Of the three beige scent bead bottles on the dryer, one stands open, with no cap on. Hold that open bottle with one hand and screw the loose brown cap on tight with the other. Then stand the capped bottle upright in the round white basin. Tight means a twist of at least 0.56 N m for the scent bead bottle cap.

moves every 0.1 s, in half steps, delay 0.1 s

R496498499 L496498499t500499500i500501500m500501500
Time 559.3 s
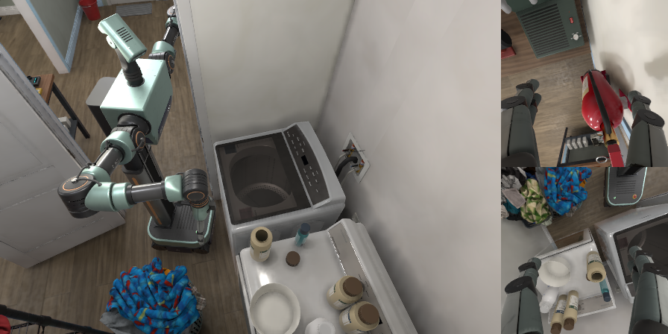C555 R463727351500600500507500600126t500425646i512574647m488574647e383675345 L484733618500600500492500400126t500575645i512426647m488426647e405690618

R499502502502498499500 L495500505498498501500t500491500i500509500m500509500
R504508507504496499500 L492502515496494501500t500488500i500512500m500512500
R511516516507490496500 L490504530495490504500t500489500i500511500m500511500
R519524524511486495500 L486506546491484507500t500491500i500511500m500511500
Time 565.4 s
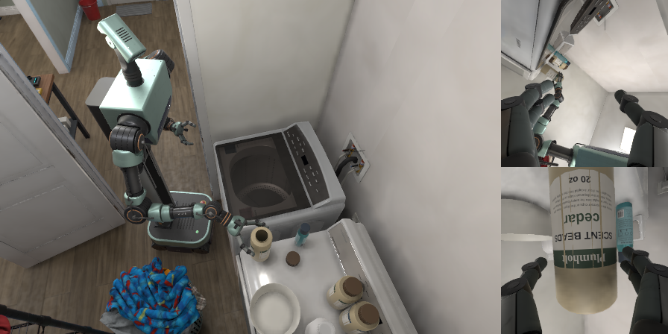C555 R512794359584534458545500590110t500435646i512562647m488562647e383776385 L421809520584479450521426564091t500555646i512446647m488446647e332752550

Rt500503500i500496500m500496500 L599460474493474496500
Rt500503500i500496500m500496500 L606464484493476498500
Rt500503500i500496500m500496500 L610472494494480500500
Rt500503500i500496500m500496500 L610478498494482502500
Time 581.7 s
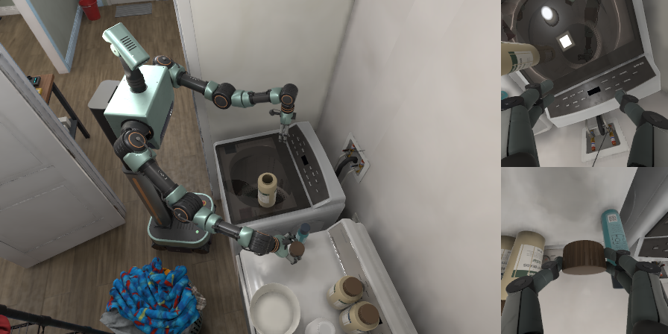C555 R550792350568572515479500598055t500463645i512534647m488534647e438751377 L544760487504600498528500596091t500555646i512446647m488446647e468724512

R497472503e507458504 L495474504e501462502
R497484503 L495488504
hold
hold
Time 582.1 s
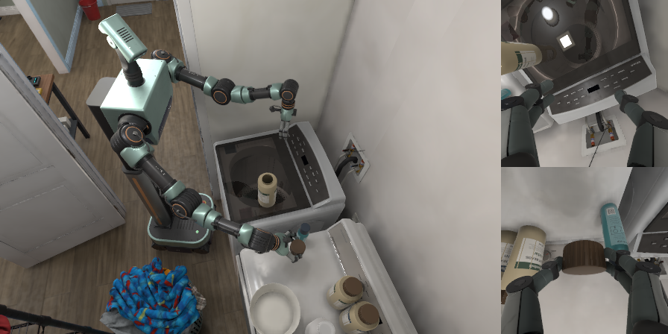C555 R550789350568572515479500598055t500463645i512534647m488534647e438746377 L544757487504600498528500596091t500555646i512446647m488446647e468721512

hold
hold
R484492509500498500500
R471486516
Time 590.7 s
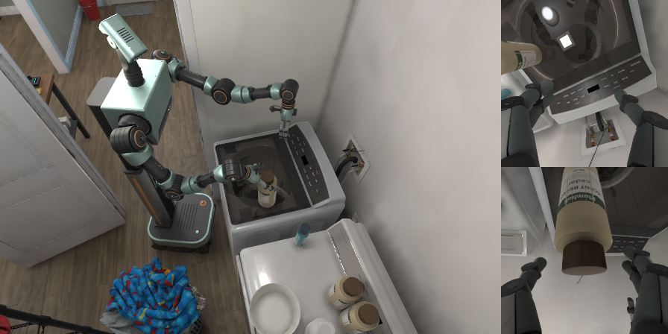C555 R520777428565570530457501590115t500434645i512565647m488566647e415778415 L544757487504600498528500596091t500555646i512446647m488446647e468720512

R489502497506500486500
R489502497506500486500
R489502497508500485500
R489500497508500485500
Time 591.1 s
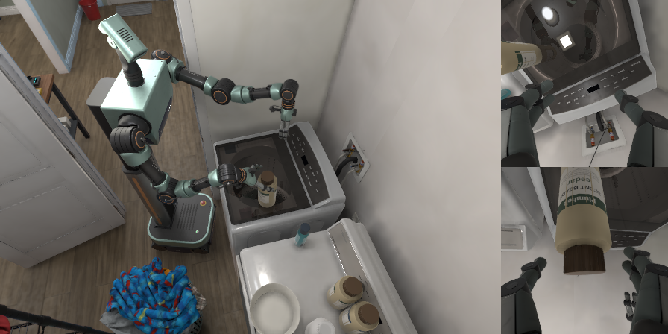C555 R518777427572561534457500590115t500434645i512565647m488566647e406781410 L544757487504600498528500596091t500555646i512446647m488446647e468720512

R489502497508500485500
R489500497506500486500
R489502497506500486500
R489504499506498486500
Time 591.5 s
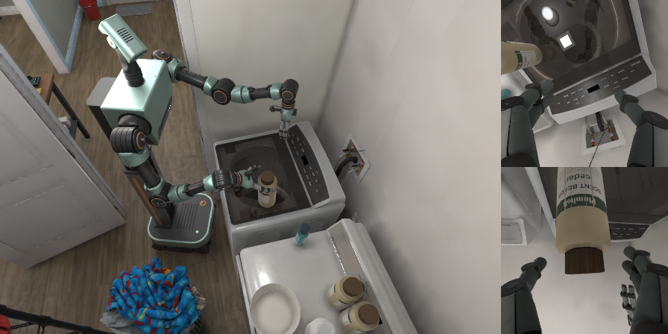C555 R516777427577551537457500590115t500434645i512565647m488566647e399782406 L544757487504600498528500596091t500555646i512446647m488446647e468720512

R491510498508500485500
R498520501506500486500
R505532503506500486500
R510540507505500488500
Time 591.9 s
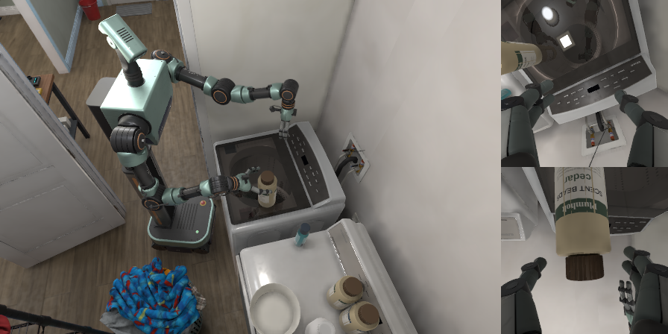C555 R516781426582541540457500590115t500434645i512565647m488566647e392782405 L544757487505600498528500596091t500555646i512446647m488446647e468720512

R513544509505500488500
R513544509503500489500
R510542507503500489500
R508536506504500491500
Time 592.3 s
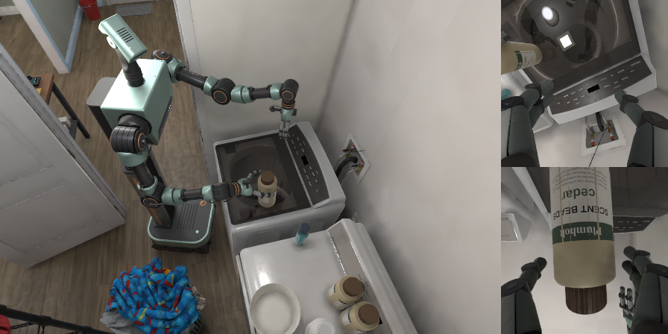C555 R519790428585535540457501590115t500434645i512565647m488566647e391783407 L544757487504600498528500596091t500555646i512446647m488446647e468720512

R507530504504500493500
R505516503
R501504502
hold
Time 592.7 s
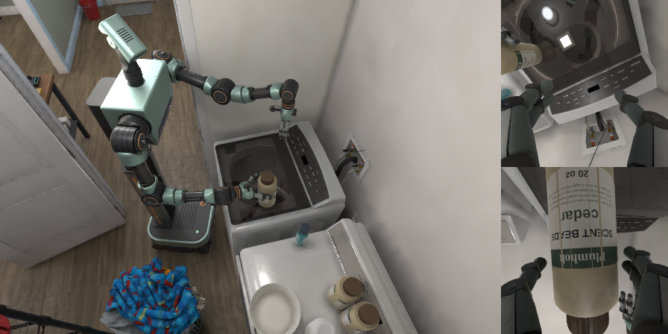C555 R521795428586530541457501590115t500434645i512565647m488566647e391783409 L544757487504600498528500596091t500555646i512446647m488446647e468720512

hold
R499498504t500505500i500496500m500495500 L496498501498478501500
R501498504 L496498501496452501500
R501498504i500496500m500495500 L497498503496424501500
Rt500502500i500496500m500495500 L497498503496402501500
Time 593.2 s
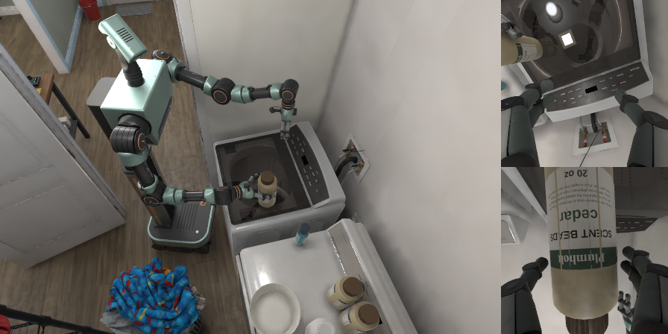C555 R521795429586530541457501590108t500437646i512563647m488562647e391783410 L544757487504600498513502599091t500555646i512446647m488446647e468720512

Rt500502500i500496500m500495500 L497498503495390504500
Ri500496500m500495500 L494498502494390502500
Rt500503500i500496500m500495500 L495496504494390502500
Rt500503500i500496500m500495500 L496498501494388502500
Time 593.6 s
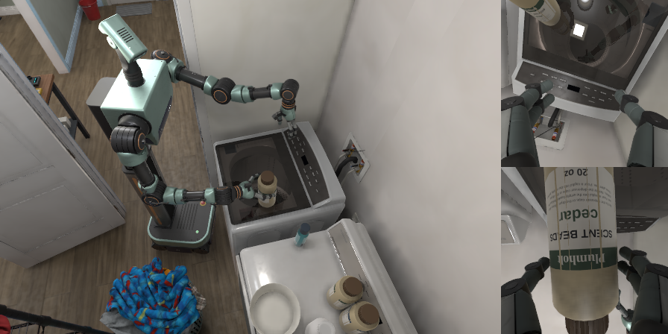C555 R521795429586530541457501590101t500440646i512558647m488557647e391783410 L544757487504600498443504582091t500555646i512446647m488446647e468720512

Rt500503500i500496500m500495500 L499496502495386504500
Rt500503500i500496500m500495500 L496498501495390504500
Rt500504500i500496500m500495500 L497498503496388501500
Rt500504500i500496500m500495500 L495498504496390501500
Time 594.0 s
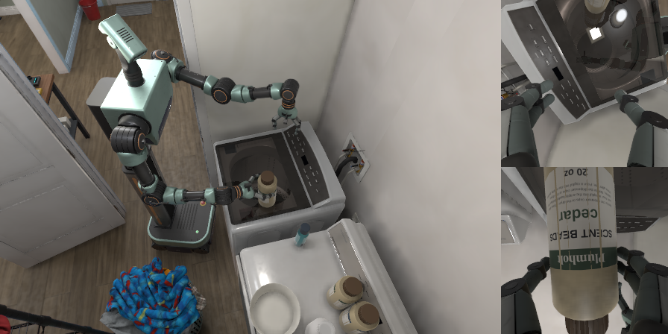C555 R521795429586530541457501590093t500443646i512554647m488551647e391783410 L544757487504600498401504516091t500555646i512446647m488446647e469720512

Rt500504500i500496500m500499500 L494498502494386502500
Rt500499500i500501500 L496498501494386502500
Rt500513500i500491500m500489500 L496498501494390502500
Rt500527498i500480499m500478498 L496498501494388502500
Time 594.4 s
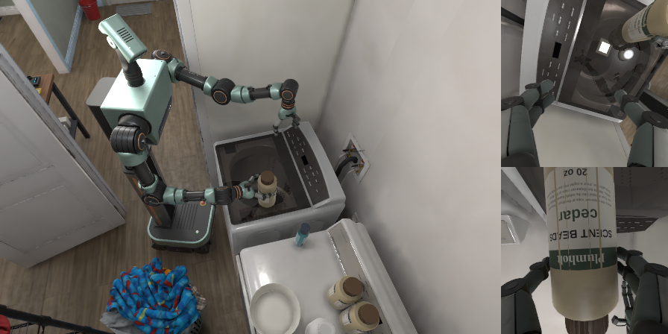C555 R521795429586530541457501590089t500445646i512552647m488550646e391783410 L544757487505600498425502433091t500555646i512446647m488446647e468720512

Rt500539494i500470497m500470496 L496500501495388504500
R498496501 L497498503495388504500
R499486502t500539493i500469496m500468495 L497496503494388502500
R499474504 L497498503496388501500
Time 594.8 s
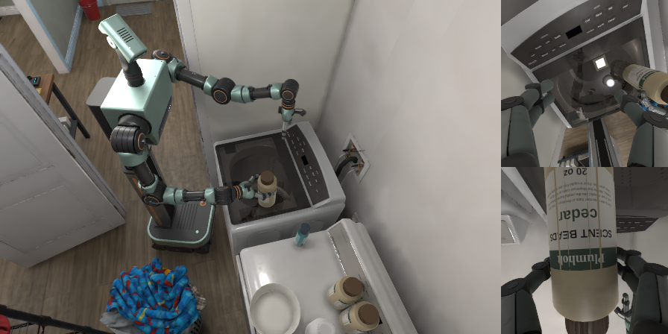C555 R521795429586530541457501590083t500448645i512549647m488547646e391783410 L544757487504600498496498400091t500555646i512446647m488446647e468720512

R505460517498496499500i500470496 L496498501497390503500
R512456534498488499500 L494496502494392502500
R525466557496480501500 L495498504496410501500
R533482578494472502500 L497500503496436501500
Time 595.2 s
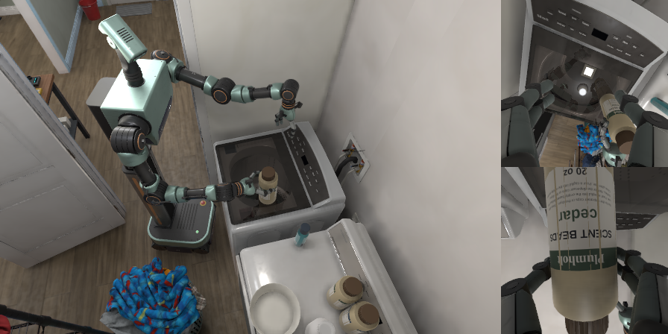C555 R523788433584531545452502588082t500449645i512549646m488547646e397783413 L544757487505600498567495426091t500555646i512446647m488446647e468721512

R539492593492468502500 L499498502498464501500
R539496595492466502500
R539496595493466504500
R538494595493466504500
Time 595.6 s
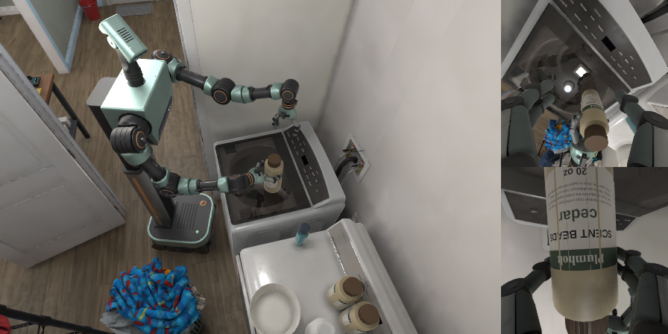C555 R532787452571535561433505574082t500449645i512549646m488547646e413779423 L544757487504600498582495442091t500555646i512446647m488446647e468720512

R536494592492468502500
R535496588492468502500 L494498502500500500500
R532496576494472502500
R526496561494478502500
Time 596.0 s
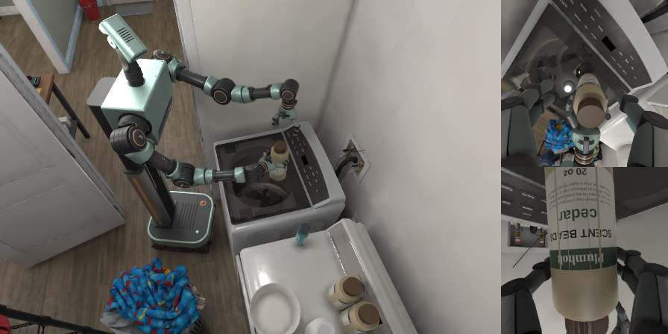C555 R539787469556539573419507559082t500449645i512549646m488547646e426773429 L544757487504600498581495442091t500555646i512446647m488446647e468720512

R518496547496484501500
R511496530496490501500
R502496514
L494496500
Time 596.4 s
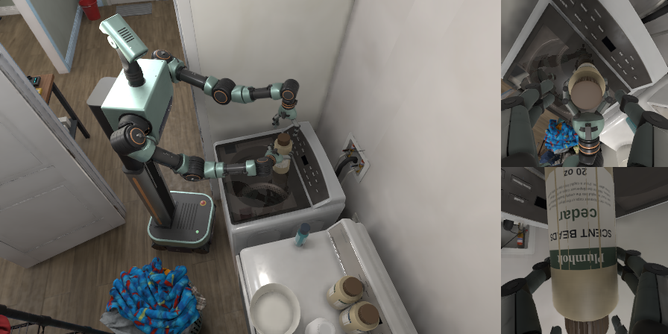C555 R543787480546542578412507548082t500449645i512549646m488547646e436765432 L544757487504600498581495442091t500555646i512446647m488446647e468720512

R496496499500500500500
hold
hold
hold
L494498502
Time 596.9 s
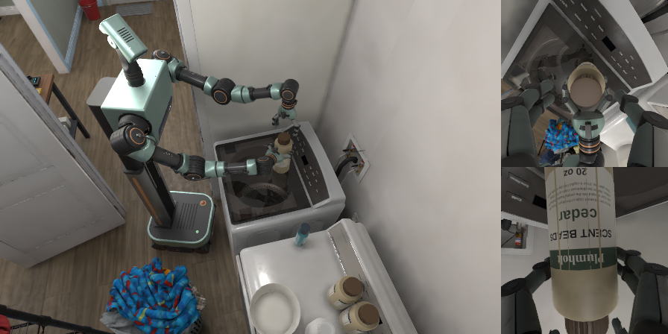C555 R543787480546542578412507547082t500449645i512549646m488547646e436765432 L544757487504600498581495442091t500555646i512446647m488446647e468720512

L492496502
hold
hold
hold
L495504497496500501500t500495500i500504500m500504500
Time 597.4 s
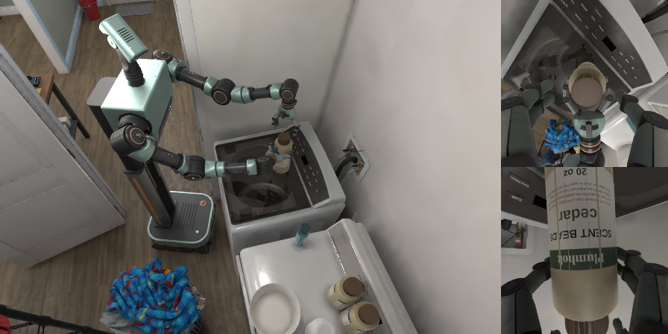C555 R543787480546542578412507547082t500449645i512549646m488547646e436765432 L544757487504600498581495442091t500555646i512446647m488446647e468721512

L494510493494500500500t500494500i500505500m500505500
L493522490490500501500
L492530486488500501500i500505500m500505500
L495538489490500501500i500505500m500505500
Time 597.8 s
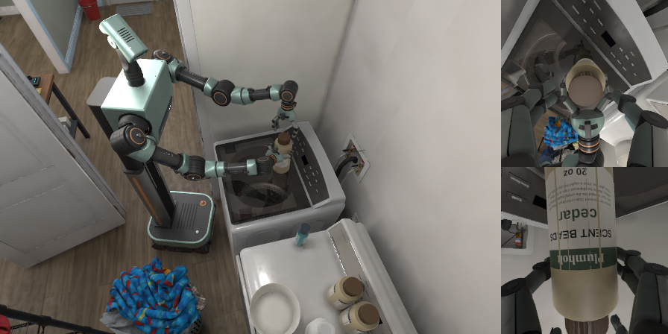C555 R543787480546542578412507547082t500449645i512549646m488547646e436765432 L544760485503600493581493442081t500549646i512451647m488451647e468723512

L496538493i500505500m500505500
L496534495498500501500t500498500i500505500m500505500
L497524497t500497500i500505500m500505500
L496512499t500496500i500505500m500505500
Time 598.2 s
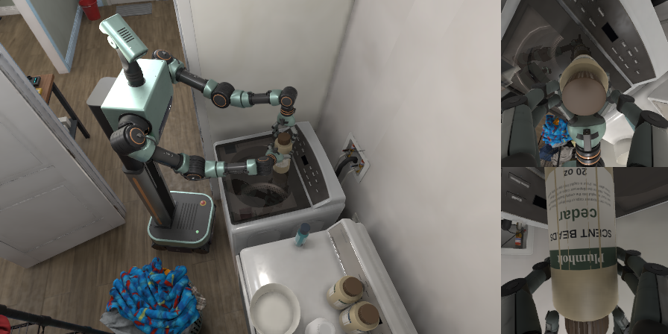C555 R543787480546542578412507547082t500449645i512549646m488547646e436765432 L544768483503599489582491443073t500548646i512457647m488457647e467727512

Li500505500m500505500
Lt500497500i500505500m500505500
Lt500497500i500505500m500505500
Lt500496500i500505500m500505500
Lt500496500i500505500m500505500
Lt500496500i500505500m500501500
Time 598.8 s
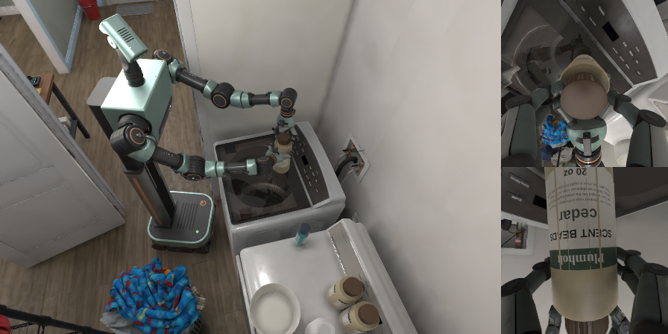C555 R543787480546542578412507547082t500449645i512549646m488547646e436765432 L544769483503599489582491443061t500542646i512464647m488464647e467727512

Lt500495500i500501500
Lt500495500i500499500m500499500
L496496501499504498500t500500499i500501500m500501500
L496496501501522498500t500488497i500512498m500511498
L494498502501544496500t500475493i500523495m500522495
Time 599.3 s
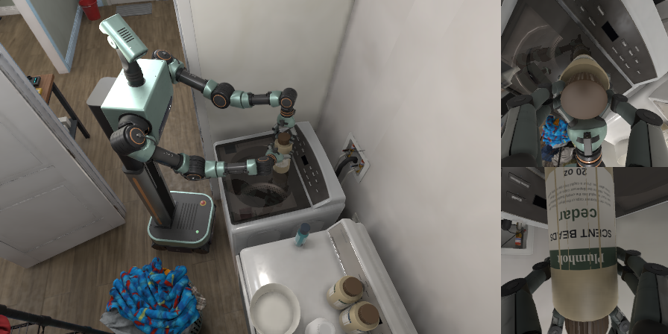C555 R543787480546542578412507547082t500448645i512549646m488546646e436765432 L544769483503599489578491438056t500538645i512465647m488465647e467727512

L496498501502572491500t500465488i500529491m500528492
L496498501503594489500t500466489
L496496499503604489500t500465488i500528491m500528492
L494496500503606489500
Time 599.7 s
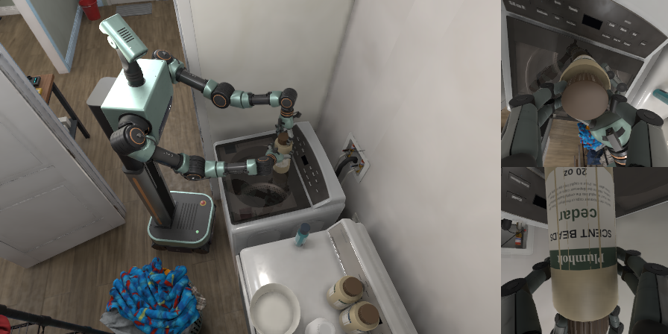C555 R543787480546542578412507547082t500449645i512549646m488547646e436765432 L544769483503599489537489408051t500536645i512468646m488467646e467727512

L494496502502608487500
L494498502502608487500
L494498502503606489500
L494498502503610489500
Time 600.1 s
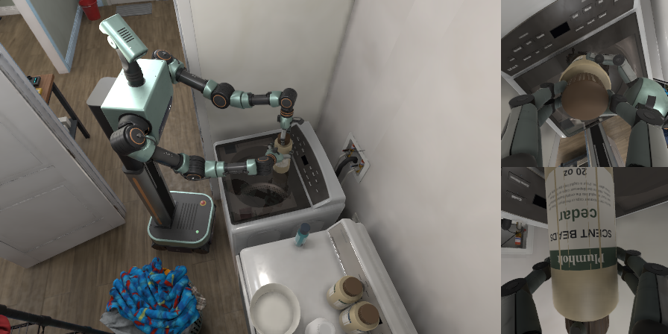C555 R543787480546542578412507547082t500449645i512549646m488547646e436765432 L544769483503599489462491408051t500536645i512468646m488467646e467727512

L496496501502608487500
L496496501502606487500
L494496502504608486500
L495496504505608488500
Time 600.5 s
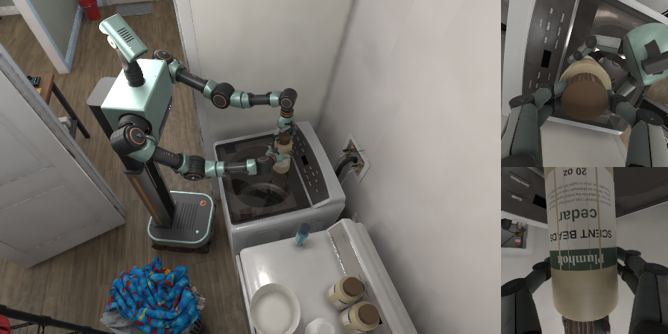C555 R543787480546542578412508547082t500449645i512549646m488547646e436765432 L544769483503599489405499468051t500536645i512468646m488467646e467727512

L495498504505608488500
L497496503503608489500
L497498503502606487500
R498496499 L497496503502608487500
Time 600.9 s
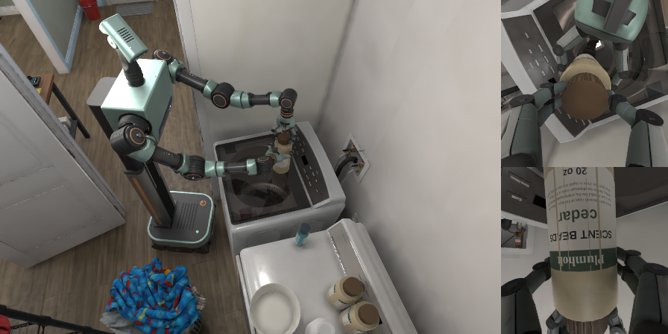C555 R543787480546542578412508547082t500449645i512548646m488547646e436765433 L544769483502599489406506534051t500536645i512468646m488467646e467727512

L494498502504608486500
L496496501504610486500
L496498501503608489500
L496496501503608489500
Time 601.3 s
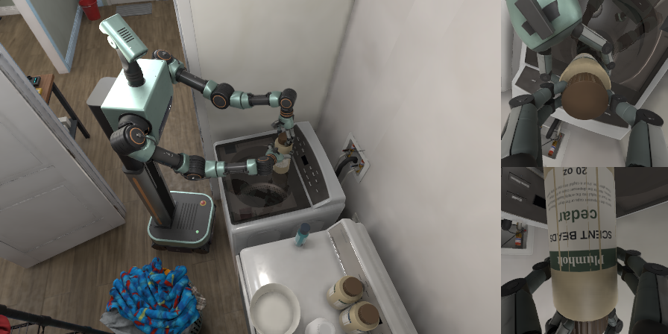C555 R544787480546543578412507547082t500449645i512548646m488546646e436765432 L543770483503599489466512593051t500536645i512468646m488467646e467727512

L497496503504608486500
L496498501504608486500
L496496501505608488500
L496496501505602488500
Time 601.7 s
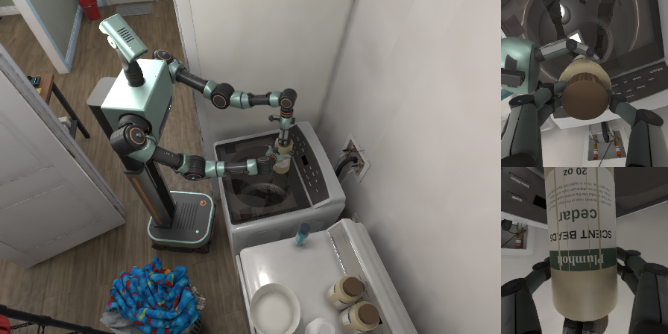C555 R544787480546543578412507548082t500448645i512548646m488546646e437765432 L543770483503599489533510594051t500536645i512468646m488467646e466728512

L496496501503584489500
L496498501502564491500
L496496501501538496500
L496496501501520498500t500466489i500531491
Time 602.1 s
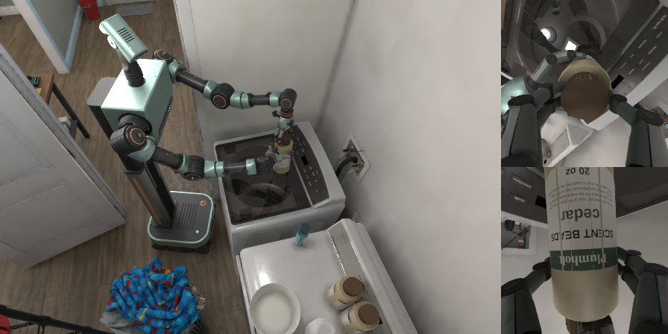C555 R544787480549542577414507550082t500449645i512550647m488547647e435766433 L544770483503599489576505565052t500536645i512466646m488467646e467728512

hold
hold
Lt500474493i500524494m500521495
Lt500491499i500508499m500507499
Lt500501500i500499500m500499500
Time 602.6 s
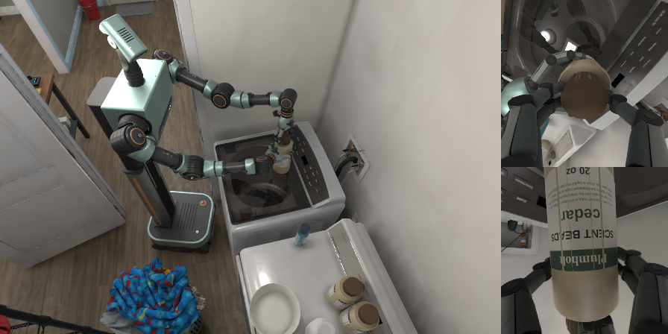C555 R544787480549542576414508551082t500449645i512550647m488547647e435766433 L544770483503599489576505565053t500536645i512466646m488467646e467727512

Lt500502500i500498500m500498500
L494498502t500503500i500498500m500496500
Lt500504500i500497500m500496500
Lt500512500i500488500m500485500
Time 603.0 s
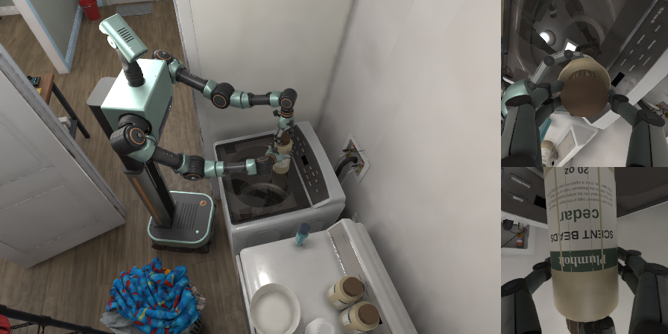C555 R543787480547542578413507548082t500450645i512549647m488547647e436765433 L544769483503599489578504562058t500539645i512463647m488464646e467727512

Lt500519500i500481500m500475499
Li500482500m500478500
Lm500488500
Lt500504500m500498500
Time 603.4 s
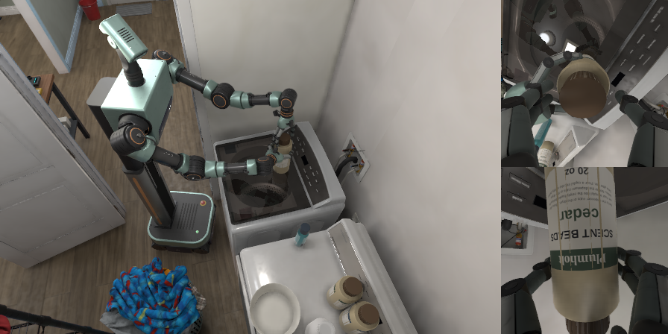C555 R543787480546542578412507547082t500449645i512549647m488547646e436765432 L544770483503599489579504561098t500557645i512444647m488441646e467728512

hold
hold
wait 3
L496496501
L495486504
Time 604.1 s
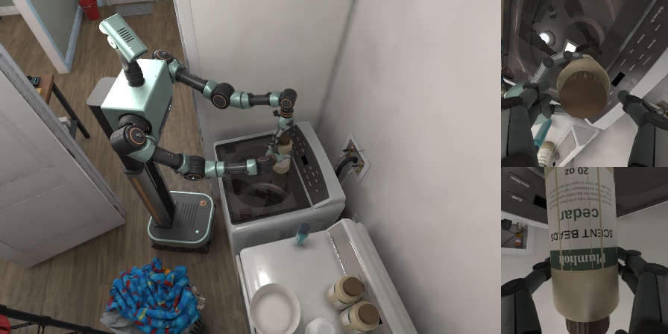C555 R543787480546542578412507547082t500449645i512549647m488547646e436765432 L544770483503599489579504561099t500559645i512442647m488442646e467727512

L495474505
L493460506
L493452506
L493454506
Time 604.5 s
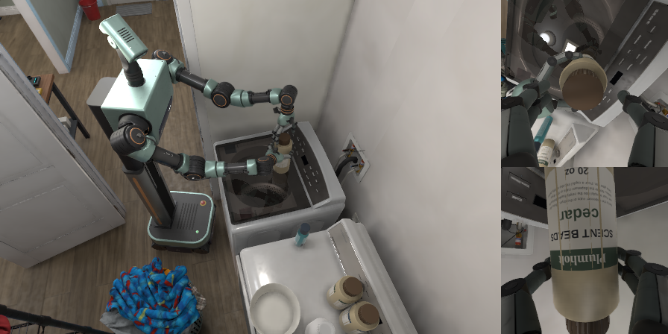C555 R543787480546542578412507547082t500449645i512549647m488547646e436765432 L543764484503599489579504561099t500559645i512442647m488442646e467726512

R495498497 L495464504
R490498488 L494482502
R485500475 L494492502
R477498455500502500500
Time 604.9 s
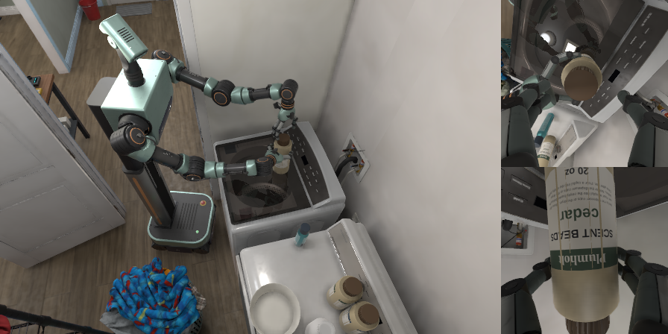C555 R543787479546542578412507547082t500449645i512549647m488547646e436765432 L543758484503599489579504561099t500559645i512442647m488442646e468724513

R473492433502508499500
R480478414504516499500 L496498499
R489466403506524498500
R493456394506530498500
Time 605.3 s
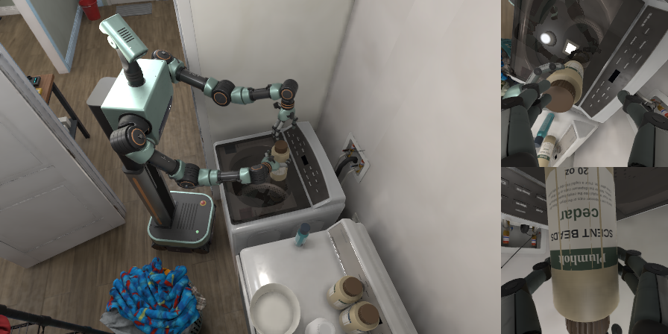C555 R539785464552541575416507554082t500449645i512549647m488547646e430771425 L543758484503599489579504561099t500559645i512442647m488442646e468724513

R490456393506532498500
R487458398506532498500
R485464396506532498500
R484468392506534498500
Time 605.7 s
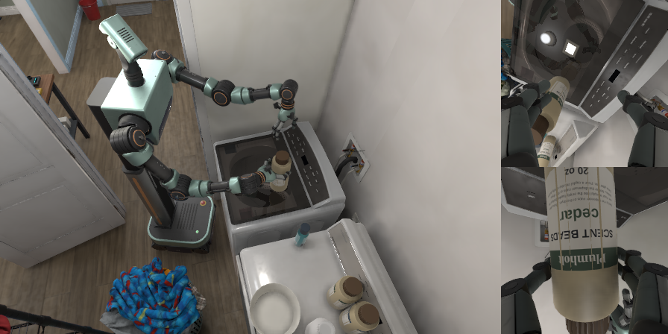C555 R537777442568538563431504572082t500449645i512549647m488547646e422775413 L543758484503599489579504561099t500559645i512442647m488442646e468723513

R482476393506534498500
R483480388504536499500
R484484392504534499500
R485484390504536499500
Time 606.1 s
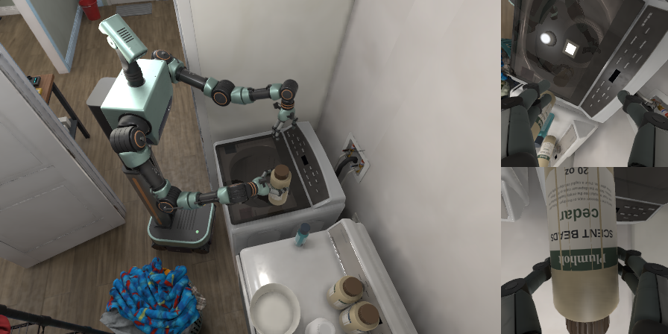C555 R535772418582535546450502587082t500449645i512549647m488547646e412776398 L543758484503599489579504561099t500559645i512442647m488442646e468723513

R485486390502536499500
R489484389502534499500
R490484391502534499500
R492484390502534499500
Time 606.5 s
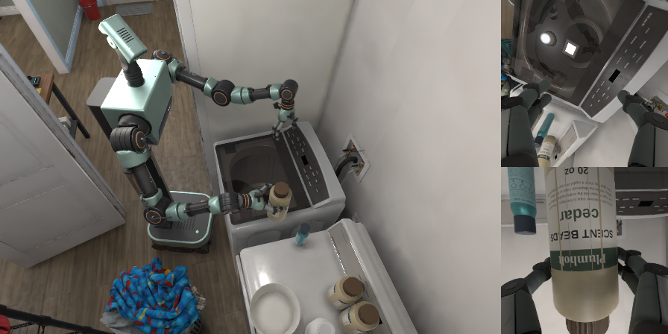C555 R533770395590534526472500596082t500449645i512549647m488547646e403773383 L543758484503599489579504561099t500559645i512442647m488442646e468723513

R492482390500534500500
R494480391500534500500
R494480391500534500500
R494478391500532500500
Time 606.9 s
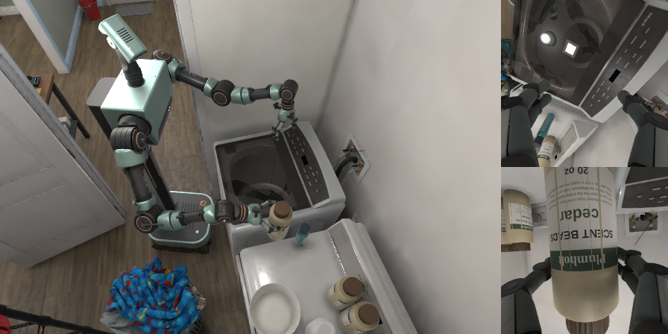C555 R531766368594534501499499600082t500449645i512549647m488547646e398764368 L543758484503599489579504561099t500559645i512442647m488442646e468723513

R493478394498532501500
R492480392498532501500
R492482392500534500500
R493484394500534500500
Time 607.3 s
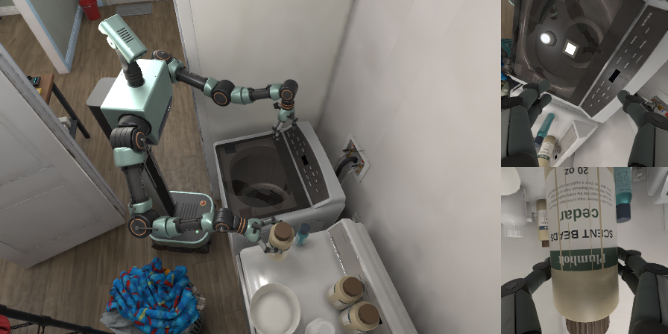C555 R531763347592535483519499598082t500449645i512549647m488547646e398758363 L543758484503599489579504561099t500559645i512442647m488442646e468723513

R493486394499534498500
R492490392498532499500
R490496393498532499500
R488504393499534498500
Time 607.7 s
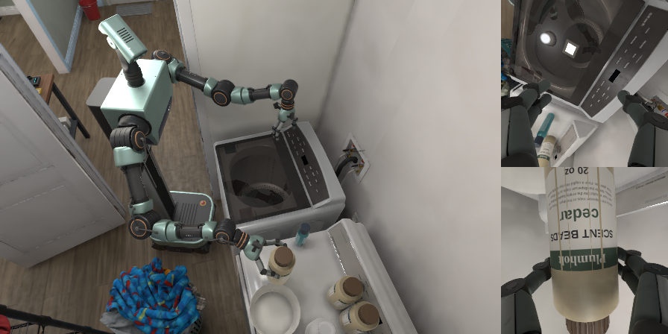C555 R529761324586534462541500591082t500449645i512549647m488547646e400754360 L543758484503599489579504561099t500559645i512442647m488442646e468723513

R486510398500534500500
R485512411500530500500
R485514425500524500500
R489512447500518500500
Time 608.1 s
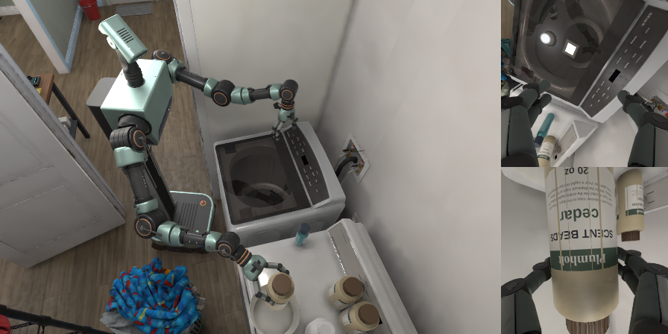C555 R526765300575534443561499579082t500449645i512549647m488547646e407752360 L543758484503599489579504561099t500559645i512442647m488442646e468723513

R491506467500514500500
R494500487
R495496497
hold
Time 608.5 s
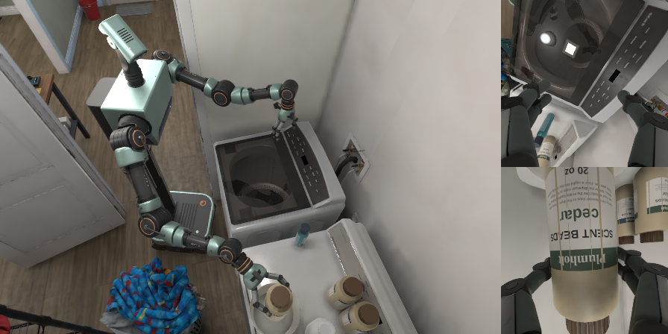C555 R526766295571534438566499575082t500449645i512549647m488547646e410752361 L543758484503599489579504561099t500559645i512442647m488442646e468723513

R497494503
hold
hold
R497494505
R498494507 L495498505
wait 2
